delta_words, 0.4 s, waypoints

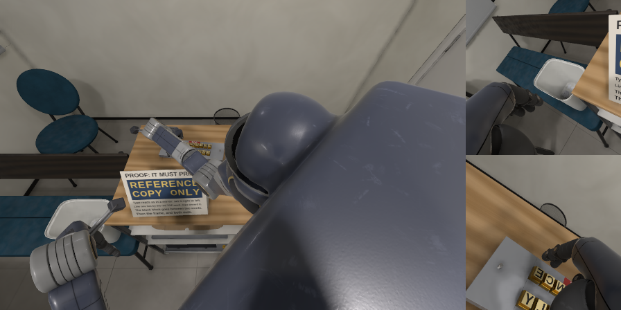R -287 706 569, -3 100 -5, 10 6 99, 96, tips 15 -12 123, 24 104 125, 6 103 125, -10 40 66, -22 39 60. L -352 542 108, 0 100 0, 88 0 -47, 96, tips 15 12 123, 21 -106 124, 4 -106 125, -13 -107 122, -28 -104 102. Base. Head -62 54. Camera 772, 0 81 59, 100 0 0

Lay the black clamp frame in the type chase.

R right 19 up 6 away 1 tipaway 1 ccw 1 close 13t500510501i500492500m500494500r500500500l501500500 L right 0 tipaway 0 B500500500 E501500
